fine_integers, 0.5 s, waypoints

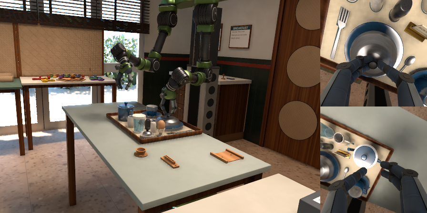R 537 44 207, 13 8 -99, 50 -87 0, 30, tips 0 -24 145, 12 23 147, -12 23 147. L 361 296 85, -1 1 -100, 39 -92 -1, 11, tips 0 16 145, 12 -11 146, -12 -14 146. Base. Camera 1122 1476 448, -50 -84 -23, -86 50 5
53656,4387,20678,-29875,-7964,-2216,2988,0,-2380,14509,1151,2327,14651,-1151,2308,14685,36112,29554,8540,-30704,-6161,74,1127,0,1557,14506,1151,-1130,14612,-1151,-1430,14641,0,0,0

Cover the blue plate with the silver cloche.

53648,4391,20685,-29876,-7965,-2215,2976,0,-2301,14516,1152,2317,14657,-1151,2299,14690,36102,29547,8462,-30707,-6164,69,2655,0,2395,14475,1152,-2259,14613,-1152,-2279,14651,-1,4,1
